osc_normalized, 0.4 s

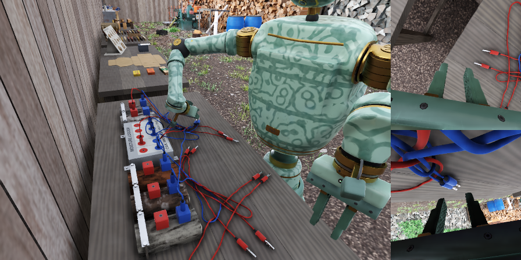R 213 -406 55, -71 -29 -64, 37 -93 1, 33. L 486 332 209, 17 1 -99, 0 -100 -1, 28. Base. Camera 850 386 578, -54 -66 -51, -77 63 0

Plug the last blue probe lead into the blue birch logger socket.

[-0.302, -0.104, -0.097, -0.001, 0.003, 0.436, 0.70, 0.000, 0.000, 0.000, 0.000, 0.000, 0.000, 0.48, 0.000, 0.000, 0.000]
